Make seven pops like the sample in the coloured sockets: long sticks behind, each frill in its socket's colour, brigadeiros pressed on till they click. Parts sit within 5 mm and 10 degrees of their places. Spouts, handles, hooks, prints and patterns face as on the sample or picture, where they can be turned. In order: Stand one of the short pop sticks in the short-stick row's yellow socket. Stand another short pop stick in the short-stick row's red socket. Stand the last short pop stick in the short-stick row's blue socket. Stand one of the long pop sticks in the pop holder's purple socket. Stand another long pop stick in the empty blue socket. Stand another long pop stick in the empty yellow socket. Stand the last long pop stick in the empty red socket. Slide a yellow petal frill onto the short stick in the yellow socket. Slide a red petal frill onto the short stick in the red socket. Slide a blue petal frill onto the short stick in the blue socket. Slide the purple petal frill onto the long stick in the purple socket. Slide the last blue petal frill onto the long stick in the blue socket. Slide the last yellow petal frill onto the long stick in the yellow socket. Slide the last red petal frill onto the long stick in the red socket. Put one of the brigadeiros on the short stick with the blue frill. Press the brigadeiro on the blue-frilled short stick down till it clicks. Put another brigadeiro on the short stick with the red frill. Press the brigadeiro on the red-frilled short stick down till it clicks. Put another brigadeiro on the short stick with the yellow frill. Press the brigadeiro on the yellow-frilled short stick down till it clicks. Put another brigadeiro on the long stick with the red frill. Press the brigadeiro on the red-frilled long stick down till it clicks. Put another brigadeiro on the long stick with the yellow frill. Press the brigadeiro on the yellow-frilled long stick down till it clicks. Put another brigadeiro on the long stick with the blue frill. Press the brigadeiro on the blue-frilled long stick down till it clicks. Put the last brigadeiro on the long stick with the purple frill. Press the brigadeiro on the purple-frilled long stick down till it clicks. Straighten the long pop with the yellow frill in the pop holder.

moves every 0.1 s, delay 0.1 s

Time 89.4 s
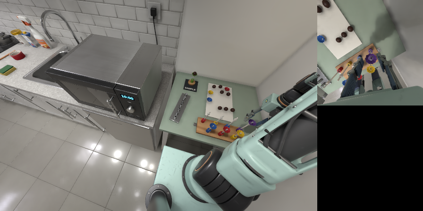C558 R624640314501600500582499442051e569510280

R500494500
R500488500
R500477500
R498470504
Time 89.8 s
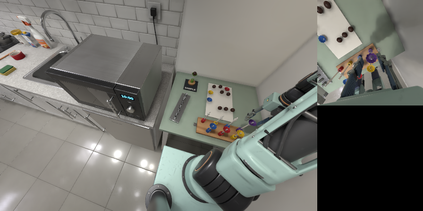C558 R624636313501600500582499442051e566508278

R489483519
R481504535500501500500
R479517543499502501500
R479520542500503500500
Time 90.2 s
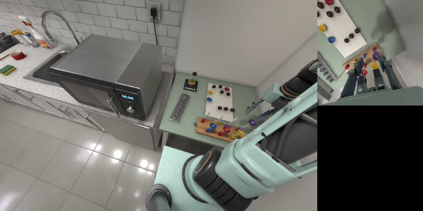C558 R620631322501600501581500442051e563507280

R478522541500503500500
R479522539500503500500
R480523540501503500500
R480523540501504500500
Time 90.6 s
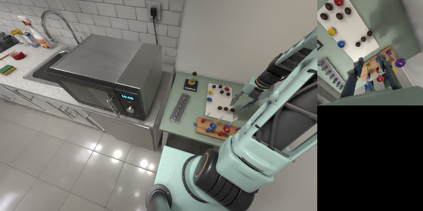C558 R611640340501600500579499438051e564513292

R480522538500504500500
R479522538500503500500
R480523538501503500500
R481523536501503500500
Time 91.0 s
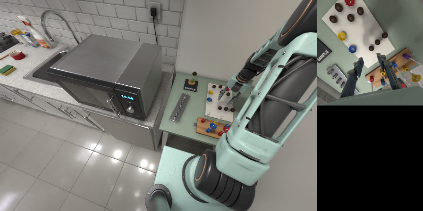C558 R601651359501600499575499434051e562524308

R483522533501502500500
R486520528501502500500
R490516519
R495511510
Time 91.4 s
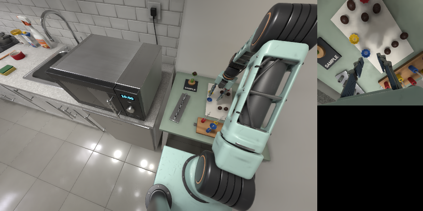C558 R594660372500600499573499431051e561531316

R498506504
hold
hold
hold
